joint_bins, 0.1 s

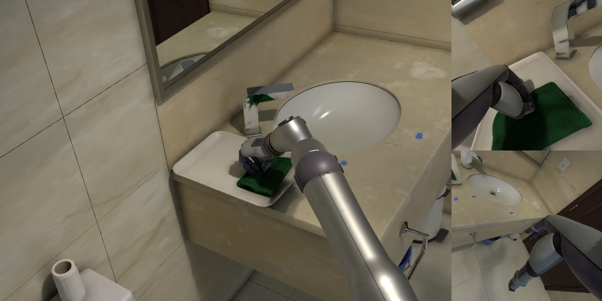R joints -23 10 112 -48 38 47, 507 -184 1066, 0 0 -100, 100 5 0, 106, tips 16 -12 136, 28 115 137, 5 116 138, -18 116 134. L joints 10 60 63 -85 39 110, 765 439 825, 24 1 -97, -50 -85 -13, 0, tips 18 -38 137, 22 -51 132, 6 -52 131, -12 -56 131. Camera -530 435 1814, 81 6 -58, 0 -99 -10

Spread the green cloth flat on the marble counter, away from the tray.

128 128 128 128 128 128 255 128 128 128 128 128 128 128 128 128 128 128 128 127 127 128 129 129 127 0 128 128 128 128 128 128 128 128 128 128 128 128
